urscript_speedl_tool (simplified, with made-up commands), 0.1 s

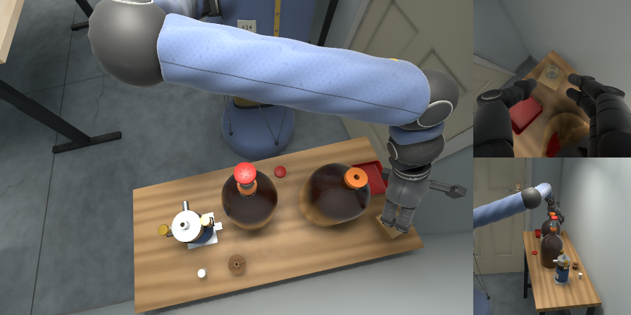R 382 602 94, 37 88 -29, -61 0 -79, 57, tips 0 -40 177, 15 39 178, -15 39 178. Base. Camera 753, -8 92 39, 100 9 0

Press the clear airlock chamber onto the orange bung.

speedl(in_tool([0.000, 0.000, 0.000, 0.00, 0.00, 0.00]), a=5)
rq_move(160)
set_thumb([0.000, 0.000, 0.000])
set_index([0.000, 0.000, 0.000])
set_middle([0.000, 0.000, 0.000])
set_base([0.000, 0.000, 0.00])
